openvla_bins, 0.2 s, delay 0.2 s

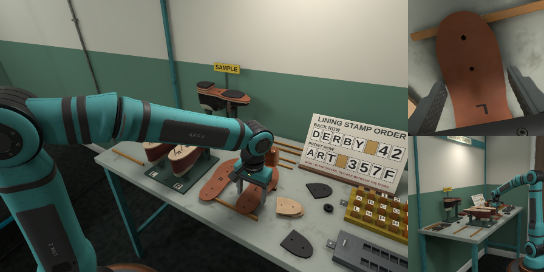R 157 195 778, 7 85 52, -81 -26 53, 73. Camera 611, -7 -85 -52

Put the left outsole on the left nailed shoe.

127 121 124 128 128 128 125
